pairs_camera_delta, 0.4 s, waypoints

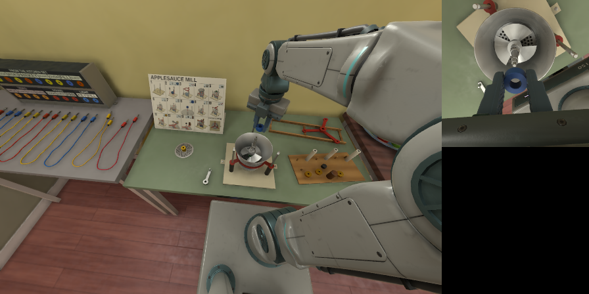R 140 -73 520, 0 58 81, 81 47 -34, 25. Base. Camera 651, 0 -59 -81

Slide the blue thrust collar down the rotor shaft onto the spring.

position x=-3 y=+28 z=+38 grip=-9 | base forward=+0 left=+0 turn_left=+0.0
